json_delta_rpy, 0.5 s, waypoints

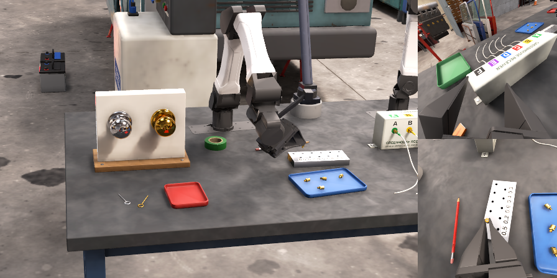R 337 -163 878, -18 63 -76, 97 26 -2, 8. L 274 364 933, 79 -49 -37, -61 -68 -41, 75. Camera 1931 -910 1603, -88 27 -39, 28 96 3

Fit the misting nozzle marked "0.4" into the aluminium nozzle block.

{"right": {"position": {"x": -1.6, "y": 1.7, "z": -11.9}, "rotation": {"roll": 2.2, "pitch": -0.6, "yaw": 2.6}, "grip": 0.00}}
